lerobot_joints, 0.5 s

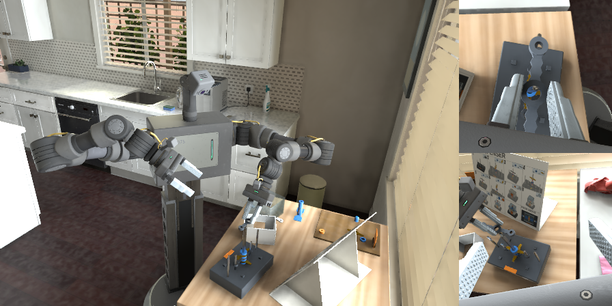R joints 112 49 -75 123 -56 9 -60, 506 -119 490, 41 71 -58, 86 -50 0, 110. L joints 90 39 -75 129 -71 -6 -64, 474 107 271, 25 -49 -83, -89 -45 0, 27. Torso joints 817. Base. Camera 1372 -379 1016, -83 36 -42, 38 92 4
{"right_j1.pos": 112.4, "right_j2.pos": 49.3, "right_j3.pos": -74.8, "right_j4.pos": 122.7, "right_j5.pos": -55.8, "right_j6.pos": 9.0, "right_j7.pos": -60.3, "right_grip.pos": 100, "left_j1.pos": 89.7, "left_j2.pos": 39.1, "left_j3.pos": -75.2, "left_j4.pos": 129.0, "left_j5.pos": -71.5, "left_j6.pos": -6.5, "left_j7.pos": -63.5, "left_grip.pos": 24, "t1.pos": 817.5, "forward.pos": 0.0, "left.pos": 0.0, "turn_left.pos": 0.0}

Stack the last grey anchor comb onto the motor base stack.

{"right_j1.pos": 112.3, "right_j2.pos": 49.4, "right_j3.pos": -74.8, "right_j4.pos": 122.6, "right_j5.pos": -55.8, "right_j6.pos": 9.1, "right_j7.pos": -60.4, "right_grip.pos": 100, "left_j1.pos": 86.5, "left_j2.pos": 37.4, "left_j3.pos": -76.3, "left_j4.pos": 127.6, "left_j5.pos": -70.1, "left_j6.pos": -9.4, "left_j7.pos": -66.9, "left_grip.pos": 17, "t1.pos": 817.5, "forward.pos": 0.0, "left.pos": 0.0, "turn_left.pos": 0.0}
